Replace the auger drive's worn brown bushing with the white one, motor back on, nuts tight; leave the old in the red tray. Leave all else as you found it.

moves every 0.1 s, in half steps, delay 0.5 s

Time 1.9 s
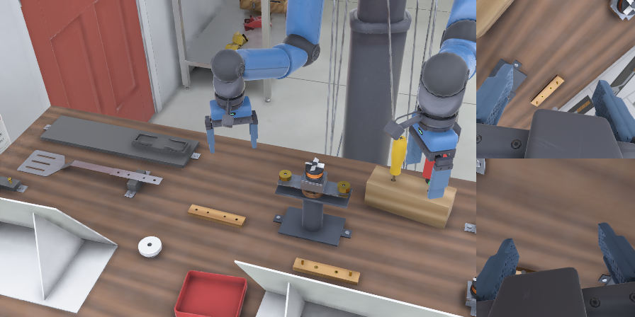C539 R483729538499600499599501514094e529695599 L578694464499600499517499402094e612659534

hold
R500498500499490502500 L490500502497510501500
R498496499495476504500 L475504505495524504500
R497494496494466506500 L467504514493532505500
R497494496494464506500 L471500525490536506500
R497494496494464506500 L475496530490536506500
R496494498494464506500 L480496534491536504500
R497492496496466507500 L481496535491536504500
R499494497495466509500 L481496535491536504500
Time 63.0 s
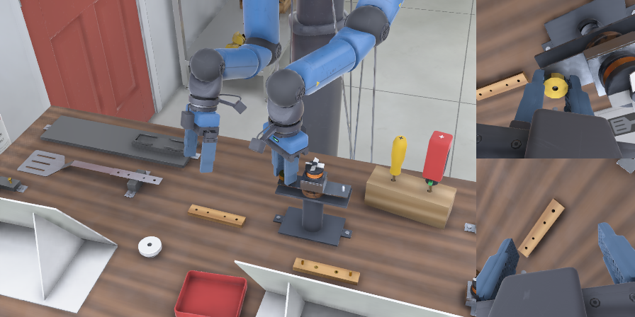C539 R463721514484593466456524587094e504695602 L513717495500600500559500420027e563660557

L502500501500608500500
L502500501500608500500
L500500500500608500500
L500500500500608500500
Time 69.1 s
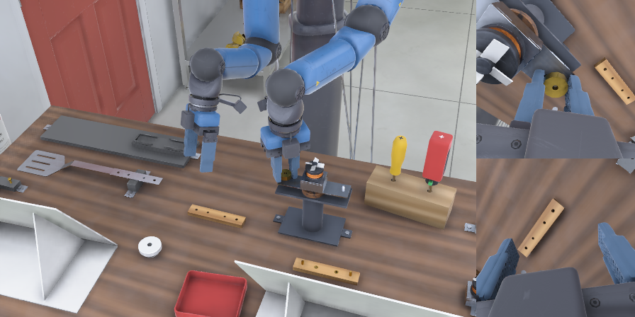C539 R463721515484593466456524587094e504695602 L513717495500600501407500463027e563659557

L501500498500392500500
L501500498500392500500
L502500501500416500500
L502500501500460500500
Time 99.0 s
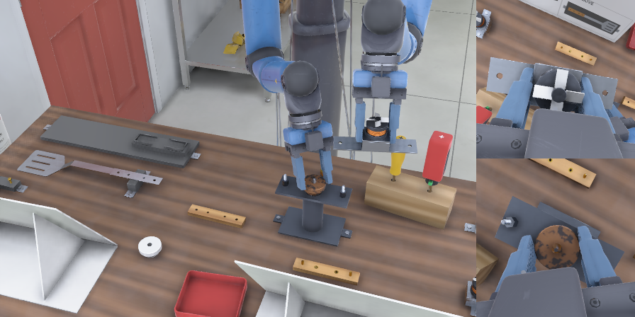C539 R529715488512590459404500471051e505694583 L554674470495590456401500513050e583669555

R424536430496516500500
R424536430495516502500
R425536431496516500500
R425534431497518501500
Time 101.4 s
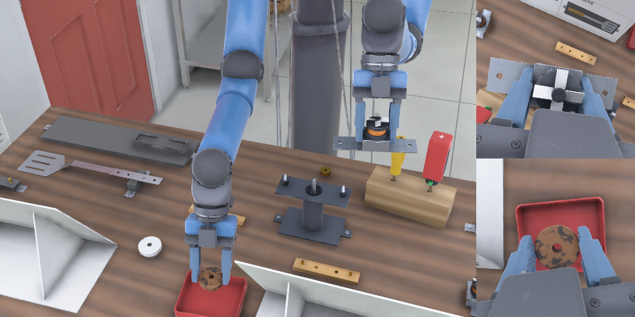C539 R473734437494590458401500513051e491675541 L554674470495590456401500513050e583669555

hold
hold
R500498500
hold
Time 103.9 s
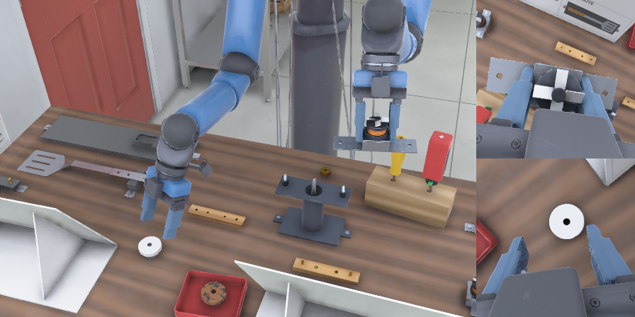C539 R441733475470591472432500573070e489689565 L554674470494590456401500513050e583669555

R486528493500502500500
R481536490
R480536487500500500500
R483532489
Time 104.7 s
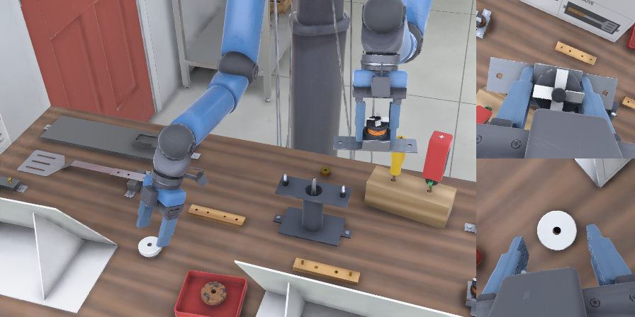C539 R437740475468591473435500576070e487688564 L554674470494590456401500513050e583669555

R502498501500500500474
hold
hold
hold
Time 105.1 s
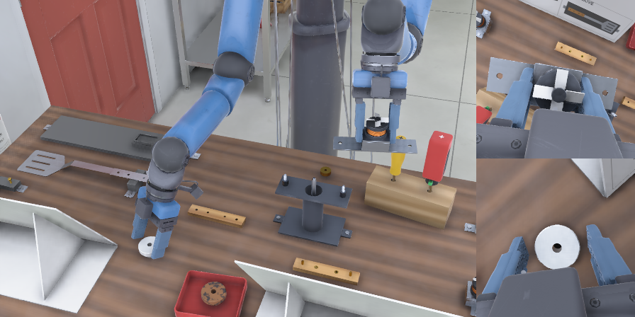C539 R434746472468591473435500576070e485686561 L554674470495590456401500513050e583669555

hold
hold
hold
hold
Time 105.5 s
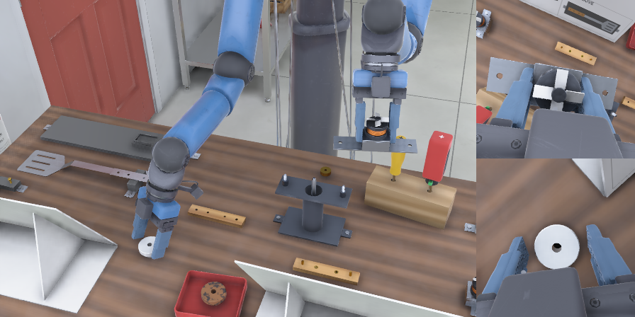C539 R434746472468591473435500576070e485686561 L554674470495590456401500513050e583669555

R499476502
R504450502500498500504
R522432505503488499500
R545424508504476497500
R568428513504468497500
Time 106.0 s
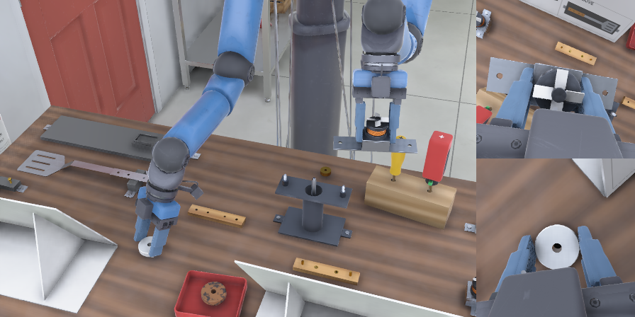C539 R434746472468591473435500576051e485686561 L554674470495590456401500513050e583669555

R585438515504466497500
R593448517505466498500
R595456516505466496500
R598460516504466497500
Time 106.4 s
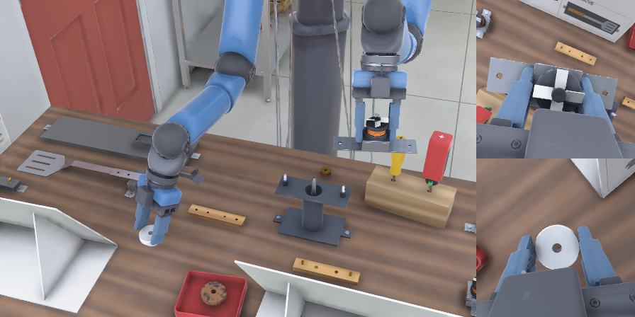C539 R438735473471591472430499572051e486687562 L554674470495590456401500513050e583669555

R602464517504466497500
R602466517501466498500
R602468520499466497500
R603470518499466497500
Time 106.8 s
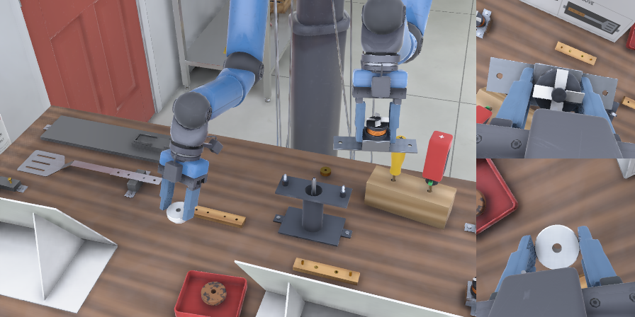C539 R456721476479593468415499552051e491690567 L554674470495590456401500513050e583669555

R603472518499466497500
R603474518498466499500
R605476519498466499500
R605480519496466498500
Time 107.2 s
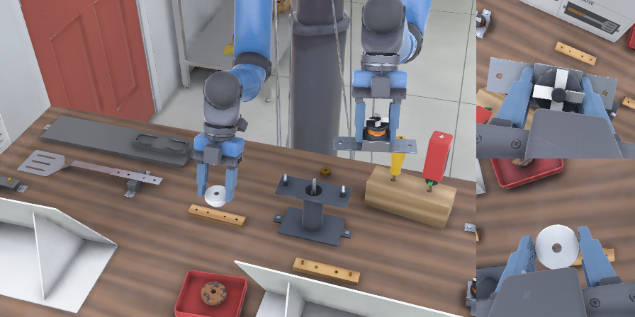C539 R478714479489593465404499529051e496691571 L554674470495590456401500513050e583669555

R603482518496466498500
R595486516496468500500
R583492514496474500500
R561500512496480498500
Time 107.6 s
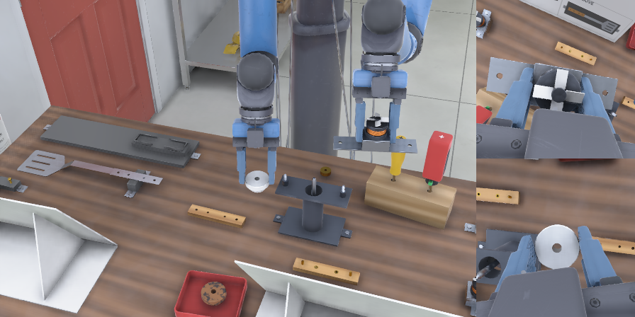C539 R500708483499593463400500504051e501692574 L554674470495590456401500513050e583669555

R539504507496486498500
R518504505
hold
hold
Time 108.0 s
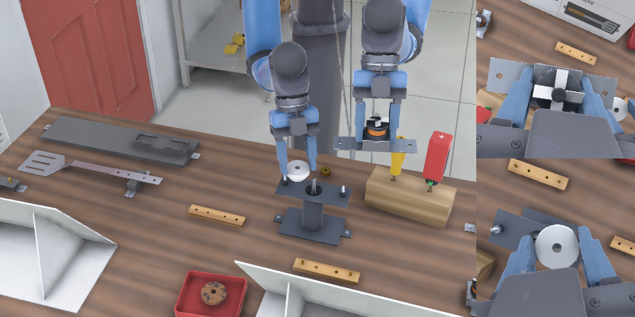C539 R522705486508592461402500480051e505693576 L554674470495590456401500513050e583669555

hold
R500508500
R500518500
R499522502
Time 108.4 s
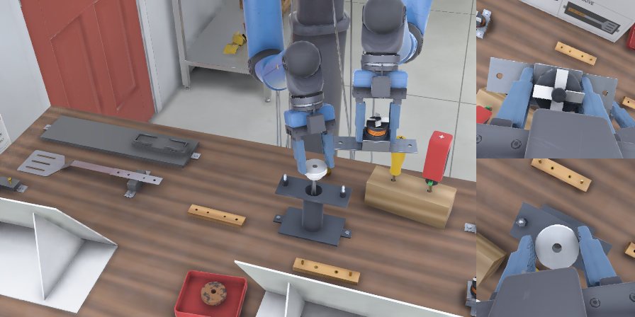C539 R529705488512591460404500472051e506693578 L554674470494590456401500513050e583669555

R499524502
R501530503
R501536503
R499534502
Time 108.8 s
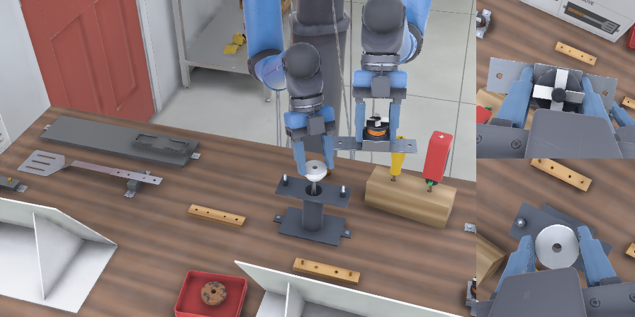C539 R529707487512591460404500472051e506693578 L554674470495590456401500513050e583669555

R499526502
R499522502
R500518500
R502510501
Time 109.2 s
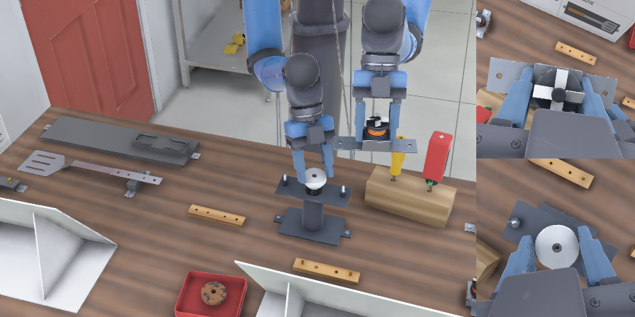C539 R529713488512591460404500472051e506694581 L554674470495590456401500513050e583669555

hold
hold
hold
R499500502500500500515
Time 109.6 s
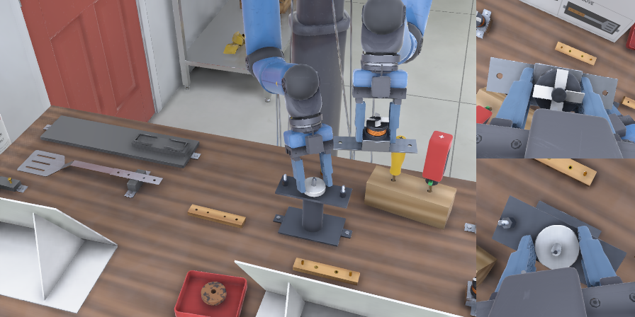C539 R529719488512591460404500472051e505694584 L554674470495590456401500513050e583669555

hold
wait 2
R500498500
hold
hold
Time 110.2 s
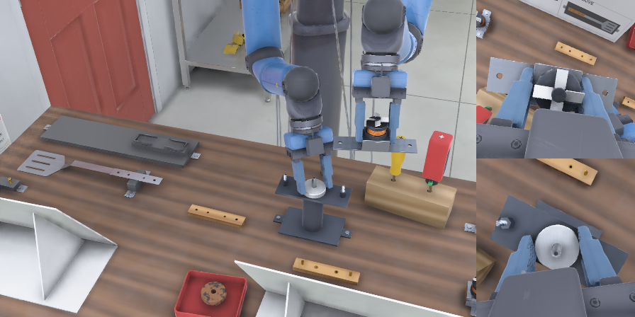C539 R529720488512591460404500472051e505694584 L554674470495590456401500513050e583669555

hold
R499474502
R491450500500502500500
R463434492499512502500
R433430485496520503500 L498498504
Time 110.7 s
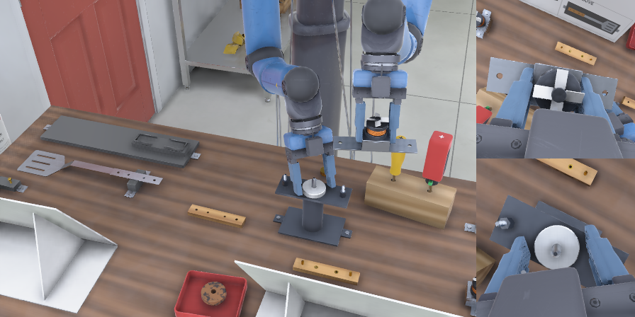C539 R529720488512591460404500472066e505694584 L554674470495590456401500513050e583669555

R417432481495522502500 L488510510498502499500
R410438482495522502500 L475524518498504499500
R406438482494522503500 L462542530500508500500
R406440482492522503500 L452554536500512500500
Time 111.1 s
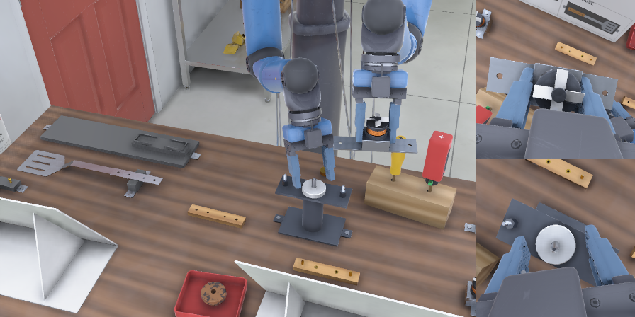C539 R527713487511591459404500474066e505694582 L554674470494590456401500513050e583669555

R407442480493522501500 L447562540500512500500
R405442479493522501500 L445562539499512502500
R405442479492522503500 L445564539499512502500
R407444480492522503500 L448562538500512500500
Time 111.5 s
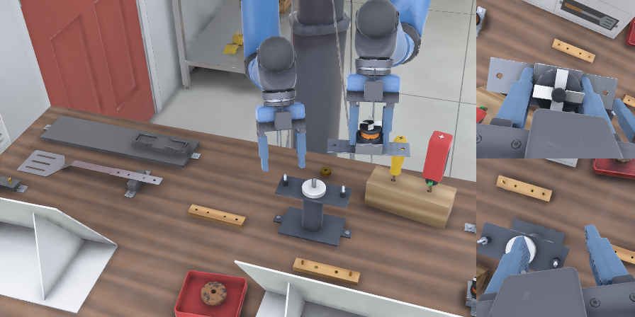C539 R509699483503589455401498490066e504693576 L551679473494589455401501515050e582671558

R415450482492522503500 L455556535500510500500
R424456485493518501500 L463548528500510500500
R442466490493512501500 L474534520
R463476494496508500500 L485522512500504500500
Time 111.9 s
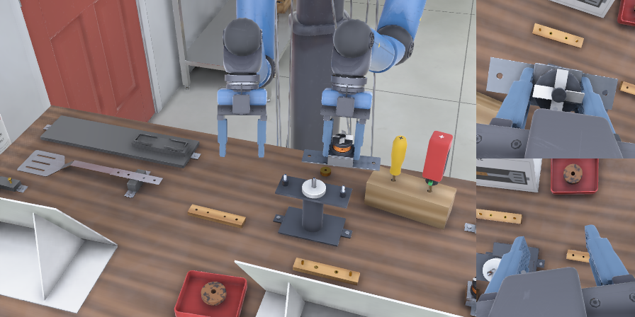C539 R488686479494586450400497507066e499690567 L539693481489589456403500524050e581677567

R481488497497506501500 L494510506
R496496500
hold
hold
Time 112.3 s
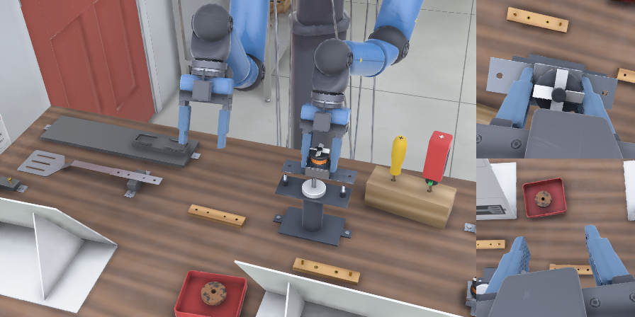C539 R470676475486583447402497521066e492686559 L530706487486590458405501532050e580681573

hold
L499500502
L499504502
L501508503
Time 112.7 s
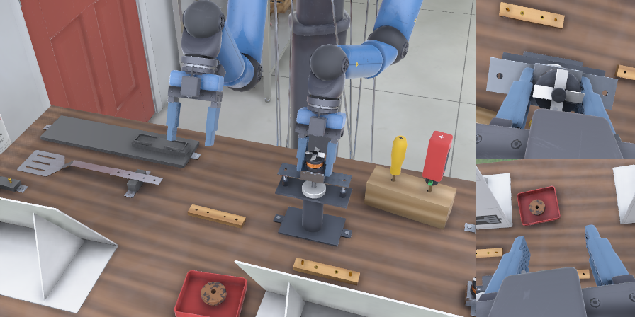C539 R466674474484582446403497524066e490685557 L528708488486590458406501533050e580682575

L501508503499502502500
L501508503
L501508503
L501506503
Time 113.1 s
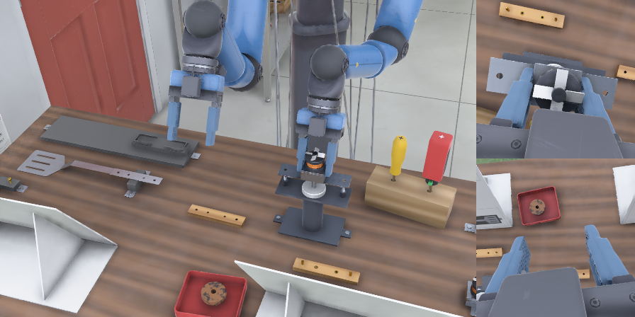C539 R466674474484582446403497524066e490685557 L528709488486590458406501533050e580682575

L499506502
L500506500
L502508501
L501508503
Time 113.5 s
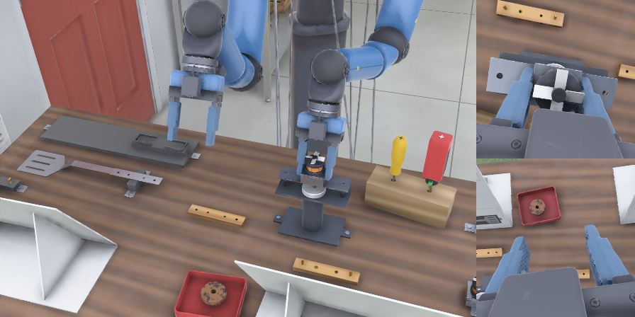C539 R466674474484582446403497524066e490685557 L528712489485589458406500534050e581683576

L499506502
L499502502
hold
hold
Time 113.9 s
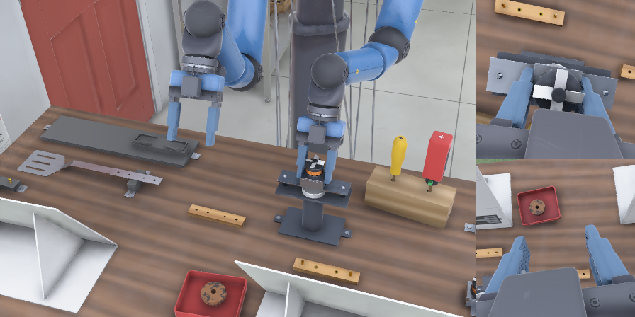C539 R466674474484582446403497524066e490685557 L528714488485589458406500534050e581683576

L502500501500500500516
hold
hold
hold
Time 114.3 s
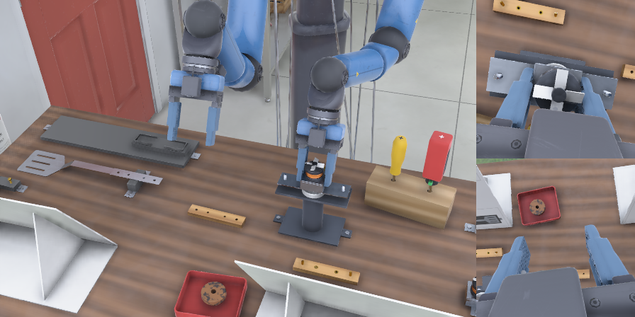C539 R466674474484582446403497524066e490685557 L528716489485589458406500534050e582683577

hold
hold
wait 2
L504492518501500498500
L513486539504502497500
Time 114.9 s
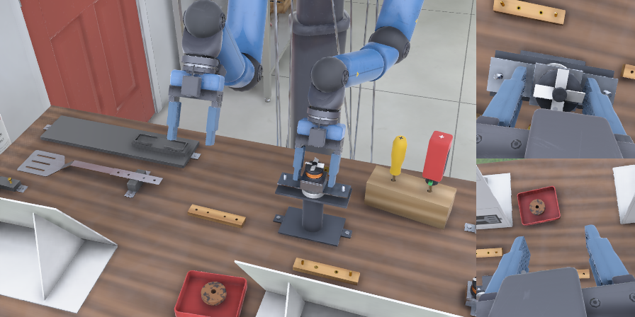C539 R466674474484582446403497524066e490685557 L528716489485589458406500534066e582683577

L525492560513508493500
L533506574520512488480
L535532575525514486500
L535556566528514485500
L533572554528516485500
